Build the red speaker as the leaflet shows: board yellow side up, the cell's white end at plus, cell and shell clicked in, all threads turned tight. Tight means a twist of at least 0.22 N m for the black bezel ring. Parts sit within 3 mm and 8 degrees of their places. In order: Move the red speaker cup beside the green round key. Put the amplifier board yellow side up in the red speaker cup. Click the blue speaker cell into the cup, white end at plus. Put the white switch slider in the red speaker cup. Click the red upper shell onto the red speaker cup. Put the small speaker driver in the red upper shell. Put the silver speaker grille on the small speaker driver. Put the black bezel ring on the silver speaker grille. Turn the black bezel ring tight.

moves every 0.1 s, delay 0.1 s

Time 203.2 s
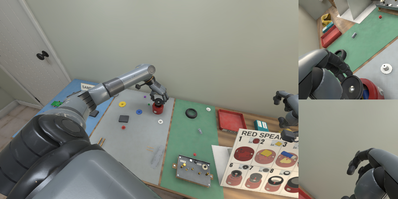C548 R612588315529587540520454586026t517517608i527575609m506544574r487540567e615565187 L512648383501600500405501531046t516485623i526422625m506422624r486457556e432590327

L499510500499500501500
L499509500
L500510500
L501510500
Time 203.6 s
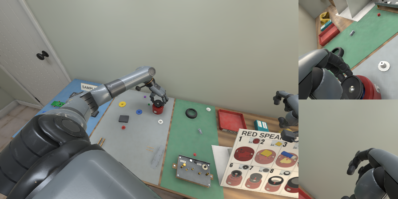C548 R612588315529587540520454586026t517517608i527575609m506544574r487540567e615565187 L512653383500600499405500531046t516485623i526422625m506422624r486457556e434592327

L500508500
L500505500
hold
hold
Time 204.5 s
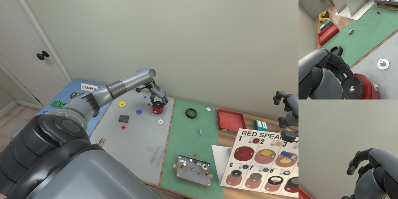C548 R612588315529587540520453586026t517517608i527575609m506544574r487540567e615565187 L512655383501600499405501531047t517486624i526422625m506422624r486457556e435593327

Lt499501500i500498500m500498500
Lt500502500i500497500m500497500
Li500496500m500496500
hold
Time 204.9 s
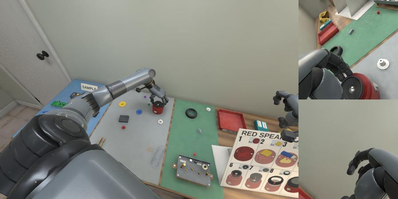C548 R612588315529587540520453586026t517517608i527575609m506544574r487540567e615565187 L512655383501600499405501531051t516488623i527421624m506420624r486457556e435593327

Li500496501m500497501
Li500497500m500497501
Li500497500
Li500499500
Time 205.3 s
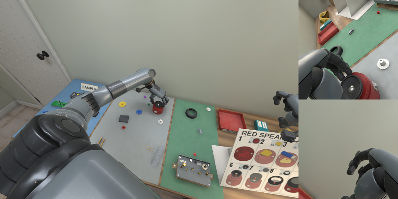C548 R612588315529587540520453586026t517517608i527575609m506544574r487540567e615565187 L512655383501600499405501531054t516489623i527417625m506418624r486457556e435593327

Li500501500
L500501499
L500498499m500497501
L500494499i500501500
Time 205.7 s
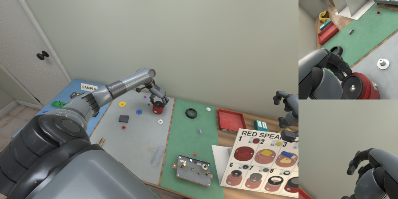C548 R612588315529587540520453586026t517517608i527575609m506544574r487540567e615565187 L512655383500600499405501531055t516489623i527417625m506418624r486457556e435593327

L500489500m500500501r500501502
L500489500m500502500r500501505
L500491500r500503506
L500495500r500502506
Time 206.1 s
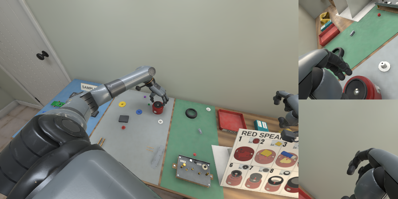C548 R612588315529587540520454586026t517517608i527575609m506544574r487540567e615565187 L512651383500600499405500531055t516489623i527418625m506417625r487458559e434592327

L500498500r500501505
Lr500500504
hold
Li500499500
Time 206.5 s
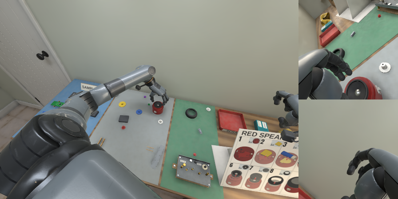C548 R612588315529587540520454586026t517517608i527575609m506544574r487540567e615565187 L512650383500600499405500531054t516489623i527418625m506418625r487460566e434591327

Lt500503501i500496501m500505498
Lt500510501i501489501m500518489
Lt501518500i502482500m500531473
Lt501520498i502482498m500532461
Lt501515497i501487498m500521463
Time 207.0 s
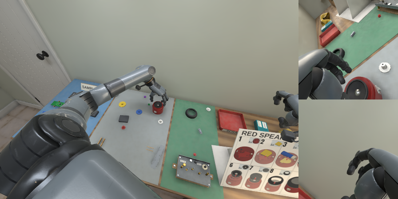C548 R612588315529587540520454586026t517517608i527575609m506544574r487540567e615565187 L512651383500600499405500531060t516498625i528407626m506436613r487460566e434591327

hold
Lt500503499m500502490
Lm500500496
hold
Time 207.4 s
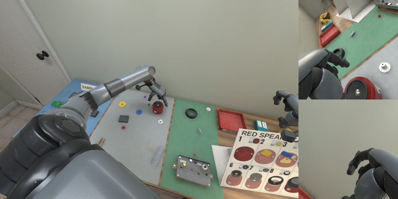C548 R612588315529587540520454586026t517517608i527575609m506544574r487540567e615565187 L512651383500600499405500531071t517513622i529394624m506456577r487460566e434591327

L490496505500493500500t500488502i500506502
L471491513500481500500t500482502i499511502
L456490519500472500500t500483501i499511501
L450494521500468500500t500488500i499511500
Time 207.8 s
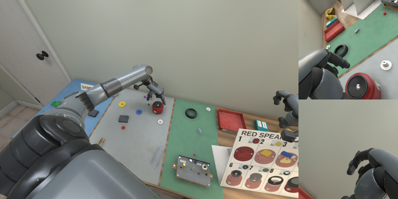C548 R612588315528587540520454586026t517517608i527575609m506544574r487540567e615565187 L506649385500600499402500519059t517504624i528399625m506456575r487460566e428590325

L449498522500467500500t500490500i499509499e464490482
L449500523500467500500i499510500
L450501524500467500500t500495500i499511500
L450501524500466500500t500493499i500501500m500500499
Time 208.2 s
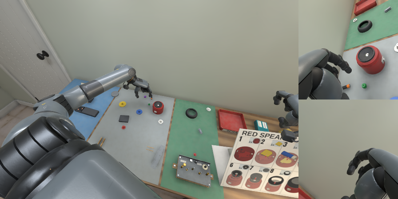C548 R612588315529587540520454586026t517517608i527575609m506544574r487540567e615565187 L485647395501600499404500471038t517489624i527413625m506456575r487460566e413586318

L449500523500466500500t500501500i500501500m500501500
L448500523500466501500t500503500i500501500m500501500
L449501523500467501500t500501500i500507499m500500499
L450501524501467501500t499500500i500502500m500499500
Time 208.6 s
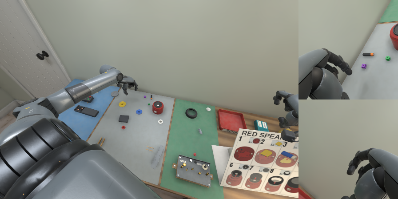C548 R612588315529587540520453586026t517517608i527575609m506544574r487540567e615565187 L463647406501600499431500428034t517487624i527417625m506457575r487460566e405584311

L451504524501467501500t500498500i500501500
L453509522500467501500m500500501
L459516519500470501500
L467524516500474501500
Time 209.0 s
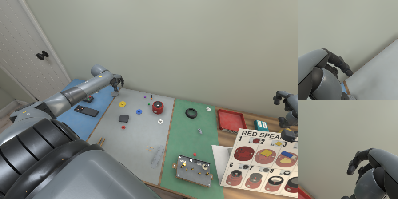C548 R612588315529587540520454586026t517517608i527575609m506544574r487540567e615565187 L441648416501600500473500404032t517487624i527420625m506456575r487460566e404586309

L476527511500480501500
L486523507500487501500
L493515504500493501500
L498507501
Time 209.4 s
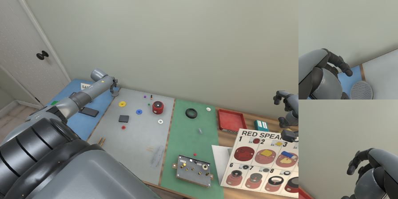C548 R612588315529587540520454586026t517517608i527575609m506544574r487540567e615565187 L430658421501600500503500400032t517487624i527420625m506456575r487460566e410593310

hold
hold
hold
L499505501
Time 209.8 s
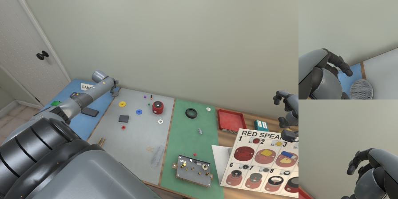C548 R612588315529587540520453586026t517517608i527575609m506544574r487540567e615565187 L429660421500600500505500400032t517487624i527420625m506456575r487460566e412594311

L499511502
L499514502
L499514502
L500512501
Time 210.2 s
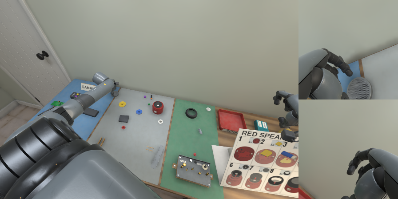C548 R612588315529587540520454586026t517517608i527575609m506544574r487540567e615565187 L429664422500600500505500400032t517487624i527420625m506456575r487460566e414595311

L500510500
L500506500
L500504500
L500503500
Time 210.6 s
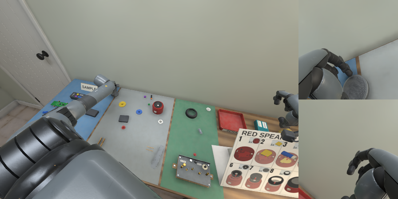C548 R612588315529587540520454586026t517517608i527575609m506544574r487540567e615565187 L429668422500600500505500400032t517487624i527420625m506456575r487460566e416596312

hold
Lt500501500
Lt500499500i500502500
Lt500494500i499506500m500500498r500500499
Lt500493499i499507499m500500497r500500497
Lt500493499
L499500499t500493499i499507499m500500497r500500497
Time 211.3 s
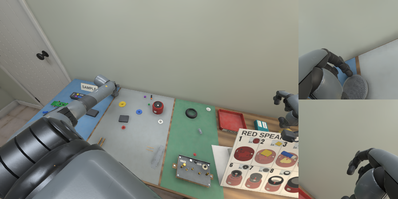C548 R612588315529587540520453586026t517517608i527575609m506544574r487540567e615565187 L429668422500600500505500400030t517485624i526421625m506456574r487460565e416597312

L499500499t501494500i500507500m500500497r500499498
L499500500t501494500i500507500m500500497r500500497
L499499500t501493499i500508499m500500497r500500497
L500499500t501492499i500508498m500500497r500500497
